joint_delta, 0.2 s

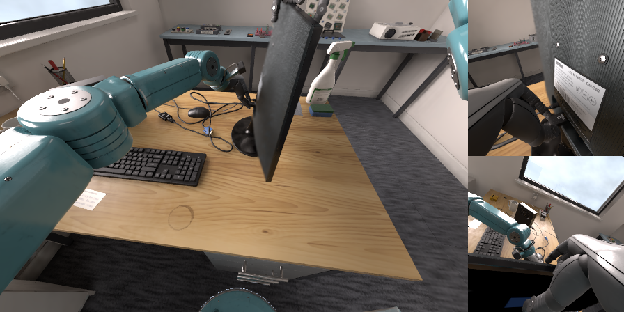R joints 125 23 -54 44 97 -99 -13, 634 -176 386, -15 19 -97, 67 74 4, 49, tips 15 3 125, 15 91 125, 6 44 74. L joints 109 -5 -94 35 104 -40 33, 730 -112 142, -10 -53 -84, -97 24 -4, 7, tips 16 -31 124, 15 -61 126, 7 -45 62. Torso joints 144. Base. Camera 221 -7 441, 65 -7 -75, -10 -99 0

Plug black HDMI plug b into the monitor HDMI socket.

R489498494497499490502499t501500500i500500500m500499500 L500494502490501497495493t501488497i502514496m500500500 T499 B500500500
